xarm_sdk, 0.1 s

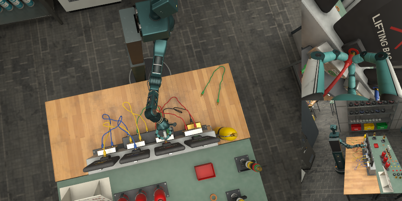R -39 -690 262, 2 -92 -40, -87 -22 45, 16, tips 0 -19 136, 9 5 132, -17 10 135. Base. Camera -122 -563 1482, 3 14 -99, 98 -22 0
arm.set_servo_cartesian([-39.4, -689.8, 262.1, 131.6, -53.0, -34.1])
arm.set_gripper_position(92)
arm.move_thumb(0.0, -19.1, 136.2)
arm.move_index(8.9, 5.1, 132.1)
arm.move_middle(-16.9, 9.8, 135.4)
base.move(0.0, 0.0, 0.0)

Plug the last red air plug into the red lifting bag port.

arm.set_servo_cartesian([-38.5, -679.5, 262.1, 127.3, -54.3, -31.1])
arm.set_gripper_position(161)
arm.move_thumb(0.0, -24.6, 136.1)
arm.move_index(17.0, 9.7, 133.7)
arm.move_middle(-21.9, 12.7, 135.5)
